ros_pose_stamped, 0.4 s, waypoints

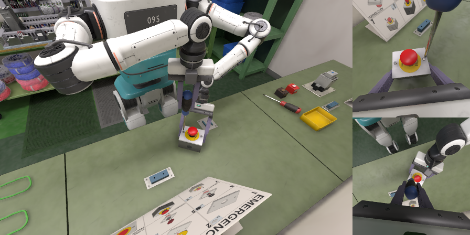R 408 -18 242, 0 0 -100, 53 85 0, 35. L 429 20 31, 40 -44 -81, -74 -67 0, 101. Base. Camera 723 -274 638, -54 37 -76, 53 84 3
right_pose: {position: {x: 0.4080, y: -0.0178, z: 0.2423}, orientation: {x: -0.275, y: -0.961, z: 0.002, w: 0.001}}
right_gripper: {position: 0.0345}
left_pose: {position: {x: 0.4292, y: 0.0198, z: 0.0308}, orientation: {x: 0.869, y: -0.385, z: 0.285, w: 0.128}}
left_gripper: {position: 0.1012}
base: {forward: 0.0000, left: 0.0000, turn_left: 0.000}

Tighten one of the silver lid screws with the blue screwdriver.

right_pose: {position: {x: 0.4087, y: -0.0168, z: 0.2425}, orientation: {x: 0.137, y: -0.991, z: 0.000, w: 0.003}}
right_gripper: {position: 0.0000}
left_pose: {position: {x: 0.4290, y: 0.0200, z: 0.0309}, orientation: {x: 0.869, y: -0.385, z: 0.285, w: 0.127}}
left_gripper: {position: 0.0912}
